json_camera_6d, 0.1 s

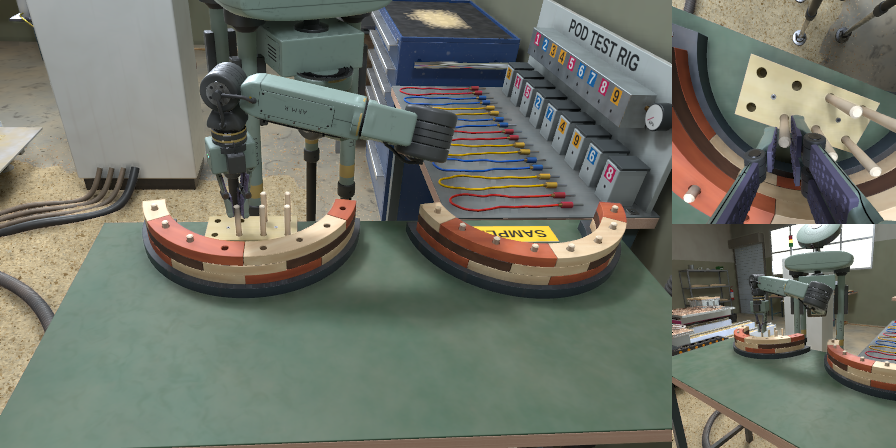R -199 -34 1011, -3 82 57, 92 -20 34, 14. Base. Camera 636, 4 -82 -58
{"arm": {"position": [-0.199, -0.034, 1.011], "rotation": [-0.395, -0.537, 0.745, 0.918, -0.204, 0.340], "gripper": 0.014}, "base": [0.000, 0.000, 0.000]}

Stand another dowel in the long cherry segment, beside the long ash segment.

{"arm": {"position": [-0.198, -0.034, 1.011], "rotation": [-0.396, -0.536, 0.745, 0.918, -0.204, 0.341], "gripper": 0.000}, "base": [0.000, 0.000, 0.000]}
